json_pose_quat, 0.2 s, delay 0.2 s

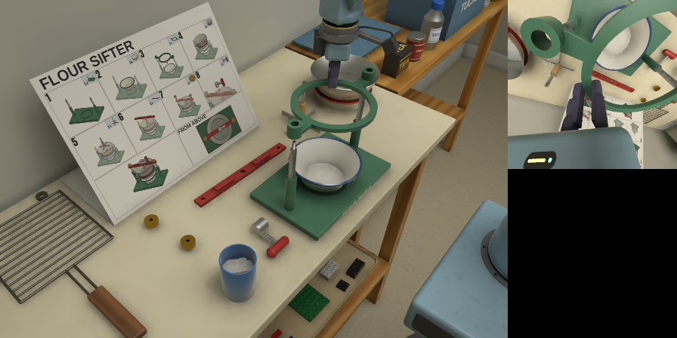R 495 32 1031, -1 1 -100, -61 79 1, 12. Camera 101 701 1509, 49 -55 -68, -75 -66 0
{"arm": {"position": [0.495, 0.032, 1.031], "rotation": [0.002, 0.321, -0.947, -0.004], "gripper": 0.012}}

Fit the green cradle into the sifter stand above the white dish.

{"arm": {"position": [0.495, 0.035, 1.022], "rotation": [0.002, 0.327, -0.945, -0.009], "gripper": 0.001}}
